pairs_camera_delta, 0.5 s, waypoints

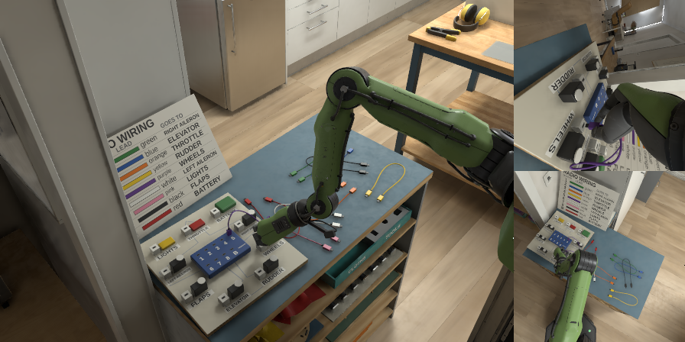R 12 179 1300, -37 22 90, -80 42 -43, 2, tips 14 34 125, 17 57 125, 7 45 62, -10 43 55. Base. Camera 1941, -4 -75 -66

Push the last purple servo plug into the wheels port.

position x=+0 y=+3 z=+3 rotation rx=+0.0 ry=+0.1 rz=+0.0 grip=-2 thumb thumb_x=+2 thumb_y=+11 thumb_z=-3 index index_x=+1 index_y=-10 index_z=-4 middle middle_x=+0 middle_y=+0 middle_z=+0 ring ring_x=+0 ring_y=-1 ring_z=+1 | base forward=+0 left=+0 turn_left=+0.0
